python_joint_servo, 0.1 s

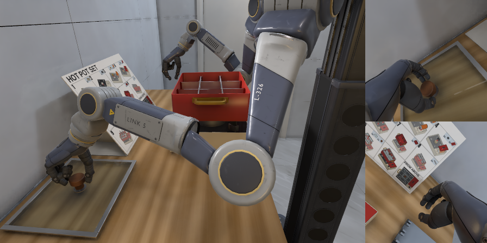R joints 64 32 -39 104 41 -94 -23, 463 -347 143, 0 0 -100, 96 26 0, 14, tips 15 32 125, 24 61 126, 6 61 125, -10 40 66, -22 39 60. L joints 56 39 -69 87 20 -67 27, 561 286 44, 1 0 -100, -99 -17 0, 43, tips 15 -18 124, 24 -76 125, 6 -76 126, -10 -40 66, -21 -39 59. Torso joints 599. Base. Camera 190 653 399, 21 -88 -43, -98 -21 -5
right.servo_j([1.109, 0.551, -0.675, 1.816, 0.723, -1.636, -0.403])
right.gripper.move(0.014)
right.move_thumb(0.015, 0.032, 0.125)
right.move_index(0.024, 0.061, 0.126)
right.move_middle(0.006, 0.061, 0.125)
right.move_ring(-0.010, 0.040, 0.066)
right.move_little(-0.022, 0.039, 0.060)
left.servo_j([0.983, 0.672, -1.207, 1.524, 0.352, -1.166, 0.477])
left.gripper.move(0.043)
left.move_thumb(0.015, -0.018, 0.124)
left.move_index(0.024, -0.076, 0.125)
left.move_middle(0.006, -0.076, 0.126)
left.move_ring(-0.010, -0.040, 0.066)
left.move_little(-0.021, -0.039, 0.059)
torso.move(0.599)
base.move(0.000, 0.000, 0.000)

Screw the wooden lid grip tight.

right.servo_j([1.109, 0.551, -0.675, 1.815, 0.723, -1.635, -0.403])
right.gripper.move(0.015)
right.move_thumb(0.015, 0.031, 0.125)
right.move_index(0.024, 0.062, 0.126)
left.servo_j([0.776, 0.645, -1.102, 1.485, 0.041, -1.412, 0.984])
left.gripper.move(0.037)
left.move_thumb(0.015, -0.023, 0.124)
left.move_index(0.024, -0.071, 0.125)
left.move_middle(0.006, -0.070, 0.126)
left.move_little(-0.021, -0.040, 0.059)
